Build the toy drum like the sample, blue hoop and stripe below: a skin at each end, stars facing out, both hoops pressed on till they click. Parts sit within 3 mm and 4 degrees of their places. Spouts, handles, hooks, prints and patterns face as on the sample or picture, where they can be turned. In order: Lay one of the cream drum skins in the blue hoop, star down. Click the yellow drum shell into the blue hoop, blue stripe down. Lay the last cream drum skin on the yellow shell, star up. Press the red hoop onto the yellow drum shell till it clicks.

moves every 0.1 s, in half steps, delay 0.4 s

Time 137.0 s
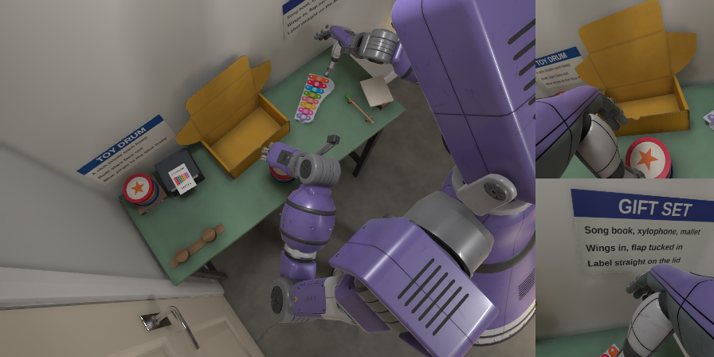C571 R526722419450587500484491598096t515485621i521609622m504609624r488610620e626693370 L499722337508597524590504456067t515494624i521412625m505412626r487412621e502704246

hold
L500500500
hold
hold
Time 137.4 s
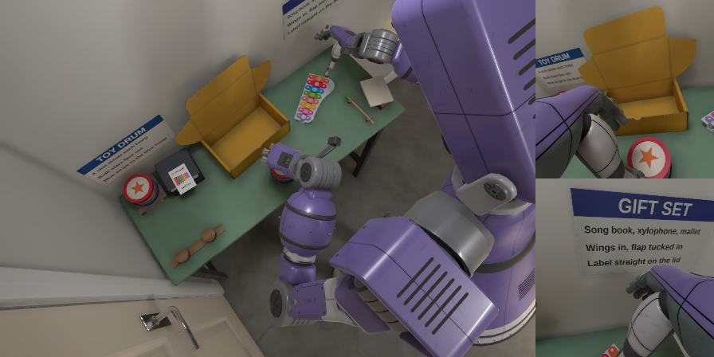C571 R526722419450587500484491598096t515485621i521609622m504609624r488610620e626693370 L499720336509596525590503456067t515494624i521412625m505412626r487412621e501704245

hold
hold
hold
hold
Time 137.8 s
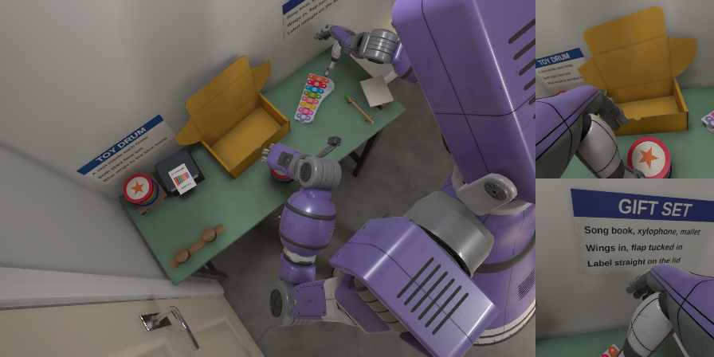C571 R526722419450586500485491598096t515485621i521609622m504609624r488610620e626693370 L499720336509597524590503456067t515494624i521412625m505412626r487412621e501704245

hold
hold
hold
hold
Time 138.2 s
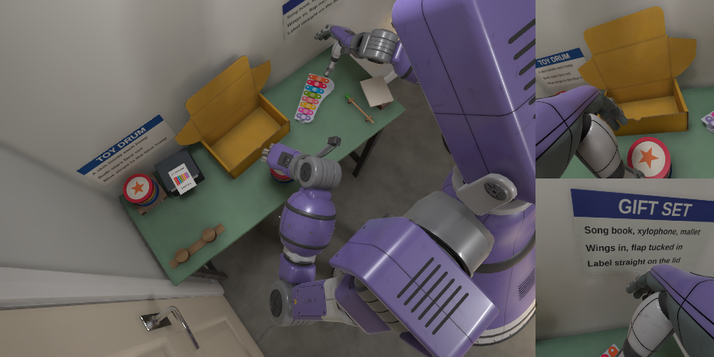C571 R526722419450586500485491598096t515485621i521609622m504609624r488610620e626693370 L499720336509597524590503456067t515494624i521412625m505412626r487412621e501704245

done
